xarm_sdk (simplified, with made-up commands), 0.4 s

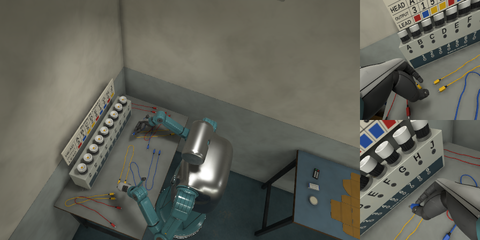R 514 -195 144, 33 82 -47, 62 -57 -54, 1, tips 16 35 124, 16 56 125, 7 45 63. L 416 186 135, 9 -31 -95, -99 -15 -5, 12, tips 15 -28 124, 15 -66 125, 6 -44 74. Base. Camera 130 631 1726, 6 -55 -83, -94 -31 14
right.set_servo_cartesian([513.5, -195.0, 144.2, -131.2, -44.1, 9.2])
right.set_gripper_position(7)
right.move_thumb(15.8, 34.7, 123.6)
right.move_index(16.0, 56.2, 125.2)
right.move_middle(6.5, 44.8, 62.7)
left.set_servo_cartesian([416.1, 185.5, 135.5, -177.1, -18.8, -82.5])
left.set_gripper_position(106)
left.move_thumb(15.0, -27.8, 124.1)
left.move_index(15.2, -65.9, 125.3)
left.move_middle(6.3, -43.6, 74.1)
base.move(0.0, 0.0, 0.0)

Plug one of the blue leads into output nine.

right.set_servo_cartesian([563.1, -196.0, 149.3, -118.6, -34.7, -20.0])
right.set_gripper_position(5)
right.move_thumb(20.2, 60.7, 112.6)
right.move_index(21.0, 30.9, 112.3)
right.move_middle(6.5, 44.2, 63.2)
left.set_servo_cartesian([415.8, 185.8, 135.3, -177.1, -18.9, -82.5])
left.move_thumb(14.8, -27.7, 124.1)
left.move_index(14.6, -66.0, 125.6)
left.move_middle(6.2, -43.5, 74.1)
base.move(-0.2, -0.2, 0.0)
